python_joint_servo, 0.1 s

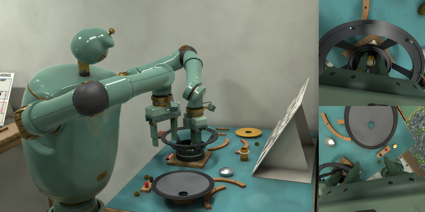R joints 126 15 -94 102 -104 106 -104, 453 -7 165, 0 0 -100, -39 -92 0, 68. L joints 136 50 -127 123 123 -82 140, 452 231 57, -1 0 -100, 78 -62 0, 23. Torso joints 191. Base. Camera 1062 -1049 616, -49 83 -27, 87 49 -7
right.servo_j([2.201, 0.260, -1.632, 1.785, -1.815, 1.851, -1.818])
right.gripper.move(0.068)
left.servo_j([2.370, 0.872, -2.215, 2.153, 2.152, -1.431, 2.448])
left.gripper.move(0.023)
torso.move(0.191)
base.move(0.000, 0.000, 0.000)

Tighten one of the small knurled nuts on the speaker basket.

right.servo_j([2.201, 0.260, -1.633, 1.784, -1.814, 1.851, -1.819])
left.servo_j([2.368, 0.874, -2.215, 2.154, 2.151, -1.432, 2.444])
left.gripper.move(0.000)
